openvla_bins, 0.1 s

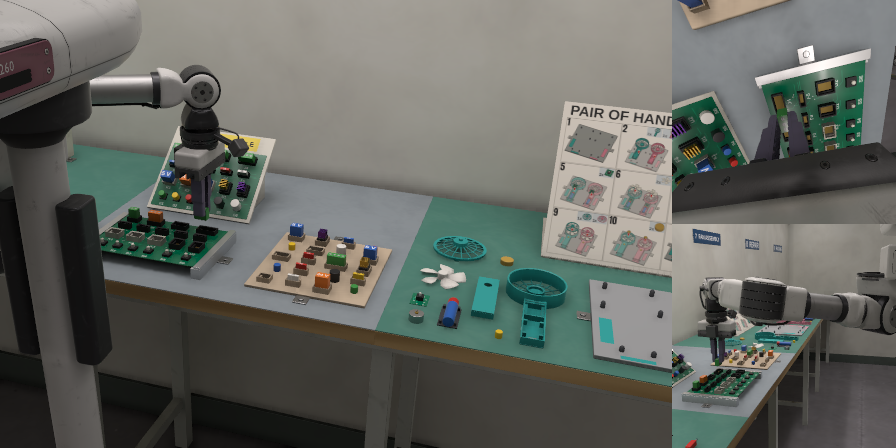R -245 -30 1372, -5 91 41, -28 38 -88, 12. Camera 1427, 5 -91 -41

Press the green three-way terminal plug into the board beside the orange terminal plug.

119 128 132 128 128 128 0
